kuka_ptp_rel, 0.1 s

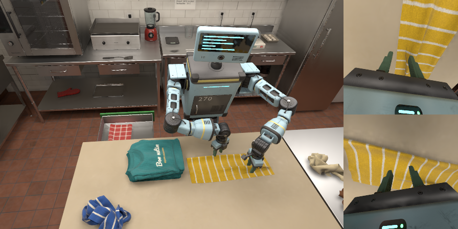R joints 93 15 -96 102 76 -83 60, 395 -8 911, 2 1 -100, -46 89 0, 44. L joints 106 27 -111 82 -86 70 -39, 532 159 919, 0 0 -100, -100 5 0, 42. Torso joints 489. Base. Camera 1210 -435 2004, -74 10 -67, 11 99 3

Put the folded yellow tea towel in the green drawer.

R: PTP_REL {A1 -0.25, A2 -0.65, A3 0.03, A4 -0.26, A5 -0.17, A6 -0.16, A7 1.70}
L: PTP_REL {A1 0.00, A2 -0.79, A3 -0.31, A4 -0.62, A5 0.35, A6 -0.22, A7 -4.18}
